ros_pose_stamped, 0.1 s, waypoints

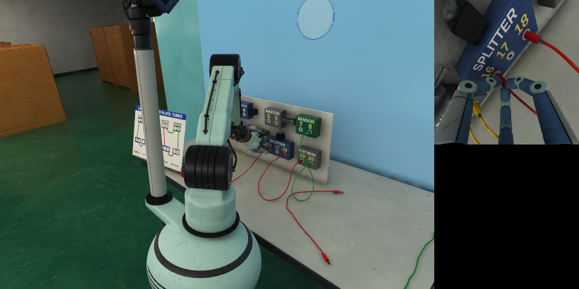R 566 298 110, 71 -12 -70, -71 -13 -69, 7, tips 0 -19 146, 8 1 141, -8 2 142. Base. Camera -413 -542 738, 57 71 -41, 75 -65 -7
pose: {position: {x: 0.5658, y: 0.2979, z: 0.1098}, orientation: {x: -0.677, y: 0.625, z: -0.327, w: 0.211}}
gripper: {position: 0.0074}
thumb: {thumb_x: 0.0000, thumb_y: -0.0185, thumb_z: 0.1461}
index: {index_x: 0.0082, index_y: 0.0010, index_z: 0.1413}
middle: {middle_x: -0.0080, middle_y: 0.0021, middle_z: 0.1416}
base: {forward: 0.0000, left: 0.0000, turn_left: 0.000}

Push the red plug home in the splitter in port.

pose: {position: {x: 0.5798, y: 0.2979, z: 0.1088}, orientation: {x: -0.677, y: 0.625, z: -0.327, w: 0.212}}
gripper: {position: 0.0157}
index: {index_x: -0.0141, index_y: -0.0051, index_z: 0.1254}
middle: {middle_x: 0.0145, middle_y: -0.0027, middle_z: 0.1259}
base: {forward: 0.0003, left: 0.0000, turn_left: -0.001}
